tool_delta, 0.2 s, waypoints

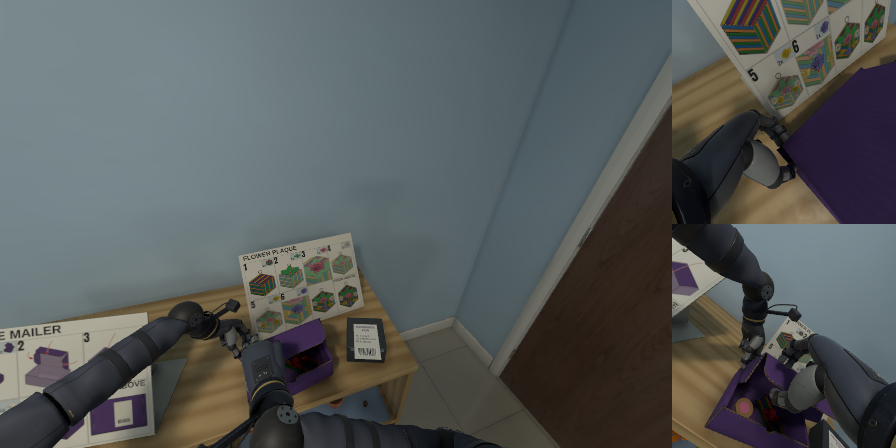R -176 517 287, -22 87 45, -39 -50 78, 41, tips 15 20 124, 24 76 125, 6 74 125, -10 41 65, -22 39 59. L -269 645 400, 40 87 -29, 7 -35 -94, 35, tips 15 -23 124, 23 -75 126, 6 -71 125, -10 -42 59, -21 -41 53. Base. Camera 725, 0 48 88, 100 0 0

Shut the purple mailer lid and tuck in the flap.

R500529496514500500499t500501500i500498500m500500500r500499500l500500500 L499500507500500500485t501494500i500502500m500502499r500499500l500500500 B500500500
